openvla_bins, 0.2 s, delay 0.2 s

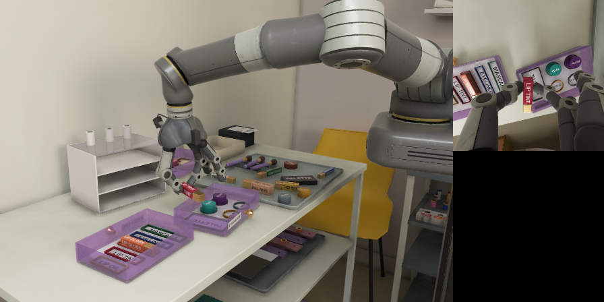R -103 78 1032, 2 92 39, 75 -27 60, 14, tips 0 -21 175, 30 97 176, 0 17 177, -30 95 176. Base. Camera 460, 1 -96 -26

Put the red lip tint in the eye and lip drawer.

99 136 94 128 113 125 0 128 128 128 128 128 128 128 128 128 128 128 128 128 128 128
